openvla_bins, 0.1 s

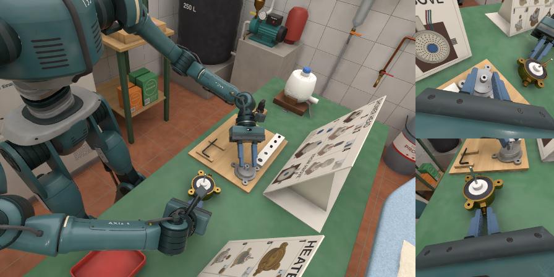R -32 189 725, 20 -6 98, 93 32 -17, 11. L 131 81 816, 1 98 -21, -99 -2 -15, 32. Base. Camera 652, 12 -72 -68

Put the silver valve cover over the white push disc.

128 128 128 128 128 128 0 128 129 129 128 128 128 73 128 128 128
